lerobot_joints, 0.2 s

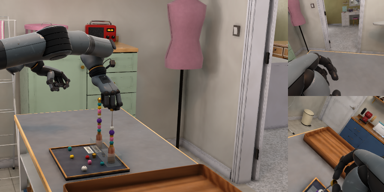R joints 101 36 -95 68 -99 100 -50, 620 -95 219, 7 2 -100, 17 -99 -1, 1, tips 17 32 107, 25 56 109, 6 44 69, -13 41 61. L joints 48 111 -72 138 32 -34 122, 530 294 213, 26 -42 -87, -86 -51 -1, 10, tips 17 -28 107, 26 -64 109, 6 -44 75, -13 -40 66. Torso joints 709. Base. Camera 78 -1494 640, 42 88 -23, 90 -43 4
{"right_j1.pos": 100.8, "right_j2.pos": 36.0, "right_j3.pos": -94.9, "right_j4.pos": 67.9, "right_j5.pos": -99.4, "right_j6.pos": 99.9, "right_j7.pos": -50.1, "right_grip.pos": 1, "right_thumb_x.pos": 17.2, "right_thumb_y.pos": 32.5, "right_thumb_z.pos": 106.9, "right_index_x.pos": 24.8, "right_index_y.pos": 56.0, "right_index_z.pos": 108.6, "right_middle_x.pos": 5.6, "right_middle_y.pos": 43.9, "right_middle_z.pos": 68.7, "right_ring_x.pos": -13.3, "right_ring_y.pos": 41.0, "right_ring_z.pos": 61.4, "left_j1.pos": 48.3, "left_j2.pos": 111.1, "left_j3.pos": -71.6, "left_j4.pos": 137.8, "left_j5.pos": 32.5, "left_j6.pos": -33.9, "left_j7.pos": 122.2, "left_grip.pos": 10, "left_thumb_x.pos": 17.2, "left_thumb_y.pos": -28.0, "left_thumb_z.pos": 107.4, "left_index_x.pos": 25.5, "left_index_y.pos": -64.3, "left_index_z.pos": 108.7, "left_middle_x.pos": 5.6, "left_middle_y.pos": -43.8, "left_middle_z.pos": 74.7, "left_ring_x.pos": -13.1, "left_ring_y.pos": -40.4, "left_ring_z.pos": 66.4, "t1.pos": 708.9, "forward.pos": 0.0, "left.pos": 0.0, "turn_left.pos": 0.0}

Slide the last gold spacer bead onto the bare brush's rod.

{"right_j1.pos": 100.4, "right_j2.pos": 35.7, "right_j3.pos": -95.0, "right_j4.pos": 67.6, "right_j5.pos": -99.7, "right_j6.pos": 99.4, "right_j7.pos": -49.9, "right_grip.pos": 0, "right_thumb_x.pos": 17.5, "right_thumb_y.pos": 33.9, "right_thumb_z.pos": 106.5, "right_index_x.pos": 24.9, "right_index_y.pos": 54.8, "right_index_z.pos": 107.5, "right_middle_x.pos": 5.6, "right_middle_y.pos": 43.9, "right_middle_z.pos": 68.9, "right_ring_x.pos": -13.2, "right_ring_y.pos": 41.1, "right_ring_z.pos": 61.4, "left_j1.pos": 48.3, "left_j2.pos": 111.1, "left_j3.pos": -71.6, "left_j4.pos": 137.7, "left_j5.pos": 32.5, "left_j6.pos": -33.8, "left_j7.pos": 122.1, "left_grip.pos": 10, "left_thumb_x.pos": 17.2, "left_thumb_y.pos": -27.8, "left_thumb_z.pos": 107.5, "left_index_x.pos": 25.0, "left_index_y.pos": -64.4, "left_index_z.pos": 108.6, "left_middle_x.pos": 5.6, "left_middle_y.pos": -43.8, "left_middle_z.pos": 74.5, "left_ring_x.pos": -13.2, "left_ring_y.pos": -40.2, "left_ring_z.pos": 66.0, "t1.pos": 708.9, "forward.pos": 0.0, "left.pos": 0.0, "turn_left.pos": 0.0}
